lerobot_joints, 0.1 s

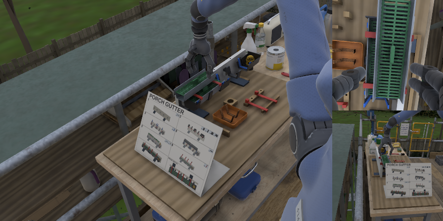R joints -1 133 -48 93 -35 43 134, 403 -951 244, 4 4 -100, 78 -63 1, 81, tips 0 -52 177, 15 51 178, -15 52 179. Torso joints 692. Base. Camera 348 389 1050, 15 -78 -61, -99 -9 -13
{"j1.pos": -0.9, "j2.pos": 133.3, "j3.pos": -48.4, "j4.pos": 92.9, "j5.pos": -35.1, "j6.pos": 42.8, "j7.pos": 134.5, "grip.pos": 53, "thumb_x.pos": 0.0, "thumb_y.pos": -52.3, "thumb_z.pos": 177.1, "index_x.pos": 15.2, "index_y.pos": 50.6, "index_z.pos": 178.2, "middle_x.pos": -15.2, "middle_y.pos": 51.6, "middle_z.pos": 178.5, "t1.pos": 691.5, "forward.pos": 0.0, "left.pos": 0.0, "turn_left.pos": 0.0}

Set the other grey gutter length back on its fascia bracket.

{"j1.pos": -3.4, "j2.pos": 134.2, "j3.pos": -43.1, "j4.pos": 95.9, "j5.pos": -37.3, "j6.pos": 39.9, "j7.pos": 138.6, "grip.pos": 53, "thumb_x.pos": 0.0, "thumb_y.pos": -52.7, "thumb_z.pos": 177.1, "index_x.pos": 15.2, "index_y.pos": 50.6, "index_z.pos": 178.2, "middle_x.pos": -15.2, "middle_y.pos": 52.2, "middle_z.pos": 178.5, "t1.pos": 690.9, "forward.pos": 0.0, "left.pos": 0.0, "turn_left.pos": 0.0}
